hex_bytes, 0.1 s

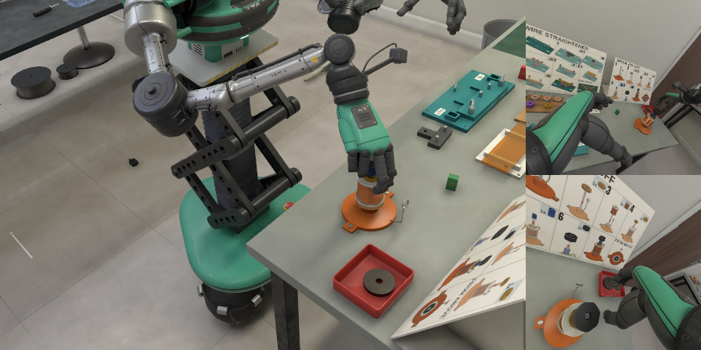R 147 626 683, 1 100 0, 33 0 -95, 47, tips 11 19 124, 24 81 125, 6 81 125, -10 40 66, -22 39 60. L 322 533 1081, -57 49 -66, -74 4 67, 96, tips 15 12 123, 21 -106 124, 4 -106 125, -13 -107 122, -28 -104 102. Camera 779, -5 67 74, 100 7 0

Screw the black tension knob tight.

83B7697FC80080080170F8008008008008008008008008008008008008008008007FD7FF7FB7FF800800000800800800800800800800800800800800800800800800
